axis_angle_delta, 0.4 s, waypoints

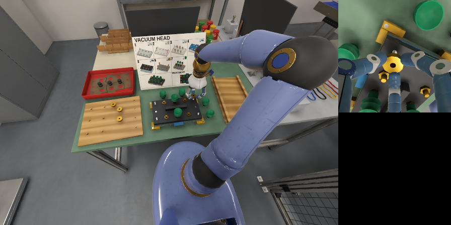R 452 -67 83, 0 0 -100, -100 6 0, 23, tips 0 -21 147, 16 9 146, -17 10 146. Base. Head -9 57. Camera 9 141 636, 53 -8 -84, -15 -99 0

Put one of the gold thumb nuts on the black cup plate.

position: 0.0 0.0 -0.6; gripper: 0.8; thumb: 0.0 1.4 -0.6; index: -0.4 -0.7 -0.3; middle: 0.5 -0.8 -0.3
base: 0.0 0.0 0.0
head: 0.0 -0.1
